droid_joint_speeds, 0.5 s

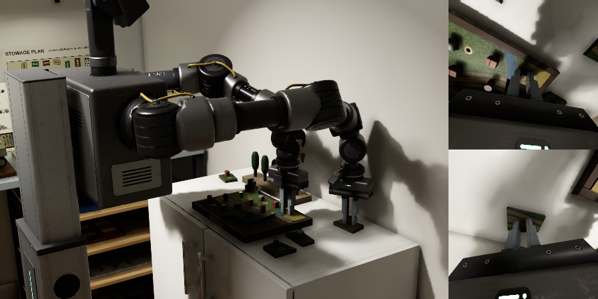R joints 94 14 -121 61 -66 18 110, 644 -219 824, 0 0 -100, -49 87 0, 13. L joints 97 -19 -120 62 -64 21 9, 528 -87 836, -1 0 -100, 25 -97 0, 14. Torso joints 690. Base. Camera -431 -1379 1481, 49 83 -28, 86 -51 -3

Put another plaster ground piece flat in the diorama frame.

[0.00, 0.00, 0.00, 0.00, 0.00, 0.00, 0.00, 1.00, 0.01, 0.01, 0.01, 0.02, 0.00, -0.01, 0.01, 0.77, 0.000, 0.000, 0.000, 0.000]
